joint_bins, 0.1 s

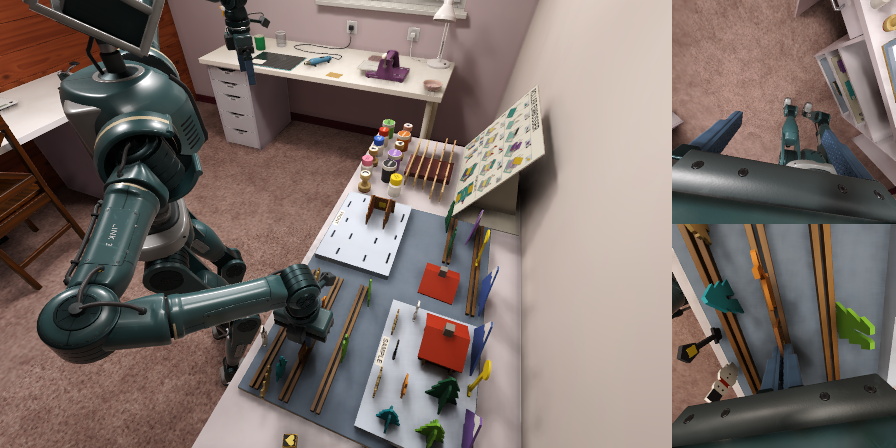R joints 105 114 -121 114 -103 76 -42, 236 -526 913, 0 0 -100, 70 -71 0, 2. L joints -19 129 42 121 130 -85 50, 338 244 1201, 0 0 -100, 0 -100 0, 110. Torso joints 459. Base. Camera 161 -849 1601, 29 64 -71, 91 -41 0

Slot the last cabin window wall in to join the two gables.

129 130 135 131 130 136 127 1 128 128 128 128 128 128 128 255 128 128 128 128
